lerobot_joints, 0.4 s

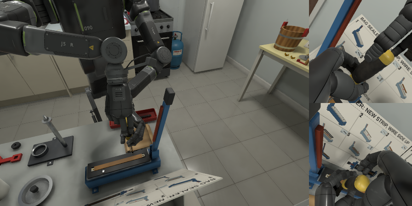R joints 95 20 -104 87 65 -80 94, 539 -79 268, -14 2 -99, 91 -39 -14, 57, tips 15 11 124, 24 83 125, 6 83 125, -10 40 62, -22 39 57. L joints 43 8 -82 77 137 57 1, 559 -101 195, 65 -74 -17, -76 -65 0, 8, tips 15 -35 125, 24 -58 126, 6 -58 125, -10 -40 66, -22 -39 60. Torso joints 397. Base. Camera 877 -176 659, -63 38 -68, 52 85 -1
{"right_j1.pos": 94.7, "right_j2.pos": 20.1, "right_j3.pos": -104.2, "right_j4.pos": 87.1, "right_j5.pos": 65.4, "right_j6.pos": -80.3, "right_j7.pos": 94.2, "right_grip.pos": 59, "right_thumb_x.pos": 14.8, "right_thumb_y.pos": 10.9, "right_thumb_z.pos": 124.1, "right_index_x.pos": 23.5, "right_index_y.pos": 82.7, "right_index_z.pos": 124.9, "right_middle_x.pos": 6.2, "right_middle_y.pos": 82.6, "right_middle_z.pos": 124.5, "right_ring_x.pos": -9.7, "right_ring_y.pos": 40.0, "right_ring_z.pos": 61.9, "right_little_x.pos": -21.6, "right_little_y.pos": 38.7, "right_little_z.pos": 57.0, "left_j1.pos": 42.7, "left_j2.pos": 8.0, "left_j3.pos": -81.8, "left_j4.pos": 76.8, "left_j5.pos": 136.8, "left_j6.pos": 57.0, "left_j7.pos": 0.8, "left_grip.pos": 8, "left_thumb_x.pos": 14.8, "left_thumb_y.pos": -35.1, "left_thumb_z.pos": 124.7, "left_index_x.pos": 23.5, "left_index_y.pos": -58.1, "left_index_z.pos": 125.7, "left_middle_x.pos": 6.0, "left_middle_y.pos": -58.3, "left_middle_z.pos": 125.4, "left_ring_x.pos": -10.2, "left_ring_y.pos": -40.4, "left_ring_z.pos": 66.2, "left_little_x.pos": -21.7, "left_little_y.pos": -39.2, "left_little_z.pos": 60.0, "t1.pos": 397.5, "forward.pos": 0.0, "left.pos": 0.0, "turn_left.pos": 0.0}

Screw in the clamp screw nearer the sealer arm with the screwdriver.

{"right_j1.pos": 95.1, "right_j2.pos": 27.8, "right_j3.pos": -103.9, "right_j4.pos": 87.8, "right_j5.pos": 76.3, "right_j6.pos": -57.5, "right_j7.pos": 36.8, "right_grip.pos": 60, "right_thumb_x.pos": 14.9, "right_thumb_y.pos": 11.3, "right_thumb_z.pos": 124.1, "right_index_x.pos": 24.0, "right_index_y.pos": 82.6, "right_index_z.pos": 124.9, "right_middle_x.pos": 6.2, "right_middle_y.pos": 83.1, "right_middle_z.pos": 125.0, "right_ring_x.pos": -9.7, "right_ring_y.pos": 40.0, "right_ring_z.pos": 64.6, "right_little_x.pos": -20.7, "right_little_y.pos": 38.7, "right_little_z.pos": 59.7, "left_j1.pos": 42.7, "left_j2.pos": 8.0, "left_j3.pos": -81.8, "left_j4.pos": 76.9, "left_j5.pos": 136.9, "left_j6.pos": 57.1, "left_j7.pos": 0.7, "left_grip.pos": 8, "left_thumb_x.pos": 14.5, "left_thumb_y.pos": -34.7, "left_thumb_z.pos": 125.0, "left_index_x.pos": 23.5, "left_index_y.pos": -58.0, "left_index_z.pos": 125.7, "left_middle_x.pos": 6.0, "left_middle_y.pos": -58.4, "left_middle_z.pos": 125.5, "left_ring_x.pos": -10.4, "left_ring_y.pos": -40.5, "left_ring_z.pos": 66.2, "left_little_x.pos": -21.0, "left_little_y.pos": -39.2, "left_little_z.pos": 59.7, "t1.pos": 396.7, "forward.pos": 0.0, "left.pos": 0.0, "turn_left.pos": 0.0}
